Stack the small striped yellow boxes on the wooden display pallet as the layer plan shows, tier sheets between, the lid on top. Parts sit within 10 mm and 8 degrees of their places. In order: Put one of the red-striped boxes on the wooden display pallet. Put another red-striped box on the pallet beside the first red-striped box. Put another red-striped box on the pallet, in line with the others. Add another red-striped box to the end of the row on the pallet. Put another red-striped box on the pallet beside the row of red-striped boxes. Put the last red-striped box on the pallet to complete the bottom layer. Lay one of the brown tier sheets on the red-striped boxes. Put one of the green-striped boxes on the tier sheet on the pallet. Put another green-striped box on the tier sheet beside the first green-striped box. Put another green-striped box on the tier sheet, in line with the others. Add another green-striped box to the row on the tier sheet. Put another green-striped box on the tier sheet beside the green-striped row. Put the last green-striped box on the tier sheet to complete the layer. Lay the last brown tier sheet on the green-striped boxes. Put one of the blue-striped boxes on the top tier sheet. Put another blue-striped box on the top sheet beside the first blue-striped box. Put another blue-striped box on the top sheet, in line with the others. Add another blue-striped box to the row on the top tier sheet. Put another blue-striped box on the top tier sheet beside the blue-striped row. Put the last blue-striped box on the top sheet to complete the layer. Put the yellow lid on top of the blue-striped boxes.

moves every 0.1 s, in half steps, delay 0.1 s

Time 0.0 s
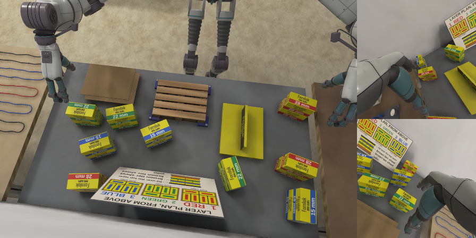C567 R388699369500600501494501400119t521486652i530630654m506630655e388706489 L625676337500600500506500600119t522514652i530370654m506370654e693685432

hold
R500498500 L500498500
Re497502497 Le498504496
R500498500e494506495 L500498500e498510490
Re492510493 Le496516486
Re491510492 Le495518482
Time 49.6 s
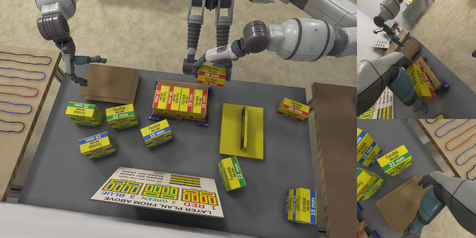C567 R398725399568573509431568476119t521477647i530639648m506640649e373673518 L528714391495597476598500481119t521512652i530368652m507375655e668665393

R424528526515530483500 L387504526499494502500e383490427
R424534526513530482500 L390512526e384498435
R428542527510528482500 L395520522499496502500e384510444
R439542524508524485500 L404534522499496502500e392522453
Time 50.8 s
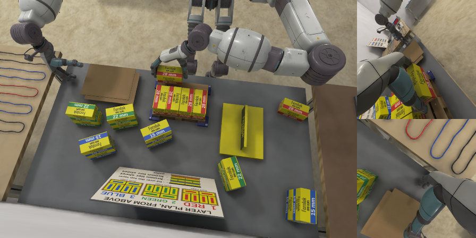C567 R375738407582557492443582507119t521477647i530639648m506640649e374673522 L488729400497597475599500487119t521512652i530368652m506375655e623672373

hold
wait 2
L502498501
L505496504
hold
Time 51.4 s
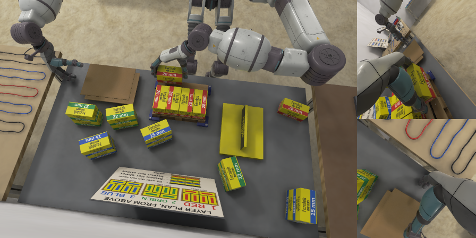C567 R375738407582557492443582507119t521477647i530639648m506640649e374673522 L488729400497597475599500487119t521512652i530368652m506375655e623672373

hold
L500498500
hold
Ri500501500m500499501
Rt500504502i500497502m500495503 L501502498500498500500t499474504i499521505
Rt500507504i500494504m500492504 L501506496
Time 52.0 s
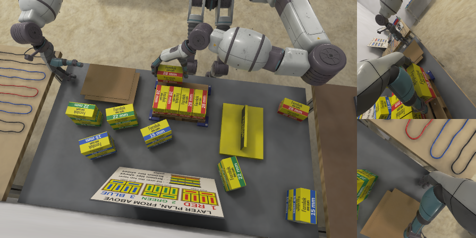C567 R375738407582557492443582507119t521477647i530639648m506639650e374673522 L488729400497597474599500487119t521512652i530368652m506375655e624672373

Rt500510505i500491505m500490504 L502516489499500502500
Rt500510504i500490504m500490502 L503524481497500503500
Rt501510503i500489503m500490501 L501532477
Rt501509501i500491501m500494500 L500532479e506518502
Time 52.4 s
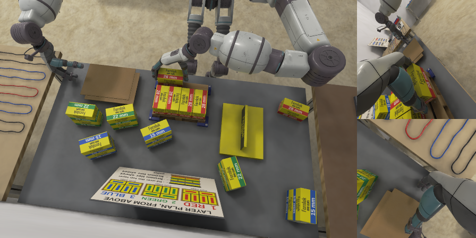C567 R375738407582557492443582507115t521490653i530626654m506625654e374673522 L489734397496596473599501488119t520512652i530368652m506375655e626676374

Ri500493500m500495500 L499526486e502510501
Rt500503500i500496500m500496500 L498516493
Rt500503500i500498500m500498500
Rt500501500m500499500
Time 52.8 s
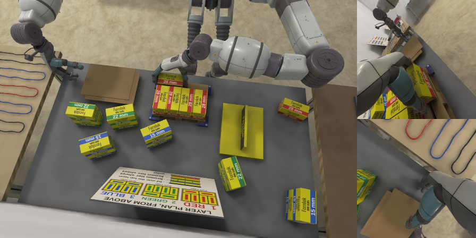C567 R375738407582557492443582507102t522497653i530619654m506619654e374673522 L488738395496596473599501488119t520512652i530368652m506375655e626678374

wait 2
Rt499504500i500497500m500497500 L502502501t500483504i500514504m500508501
Rt499507500i500493500m500494500 L503502503t500496501i500503501m500502500
Rt500510500i500490500m500491500 Lt500499500i500499500m500499500
Rt500510500i500490500m500490500 Lt500498501
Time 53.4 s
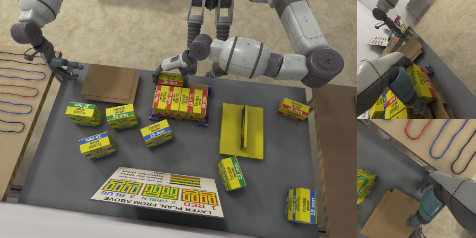C567 R375738407582557492443582507091t521503653i530613654m506615654e374673522 L489738395496596473599501488119t521515651i530367651m507374655e626678374

Rt500511500i500490500m500489500 Lt499500500i500501500m500500501
Rt500511500i500490500m500489500 Lt500499501m500499500
Rt500511500i500489500m500489500 Lt500499501i500499498m500497500
Rt500510500i500489500m500490500 L499496502t500504498i500492494m500492496
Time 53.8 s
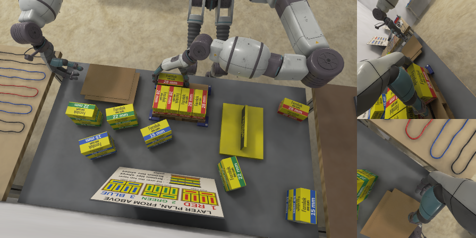C567 R375738407582557492443582507063t521516653i530599654m506601654e374673522 L489738395496596473599501488119t521518650i530365650m507372655e626678374

Rt500509500i500489500m500490500 L497486503t500509496i500487491m499489494
Rt500509500i500489500m500490500 L499470504t501508495i500488492m499489494
Rt500509500i500496500m500489500 L502446501t501503497i500495497m499495497
Rt500508500i500496500m500495500 L507426498t500499499i500501501m500500499e507446501
